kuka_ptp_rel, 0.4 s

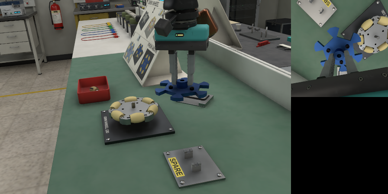R joints 4 14 80 0 85 -44, 806 -53 979, 0 -1 -100, -65 76 -1, 26. Camera 441 -515 1194, 45 80 -40, 85 -52 -6

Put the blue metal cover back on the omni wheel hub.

PTP_REL {A1 -5.51, A2 -5.50, A3 8.21, A4 -0.03, A5 -2.66, A6 5.52}
GRIP(0.2)
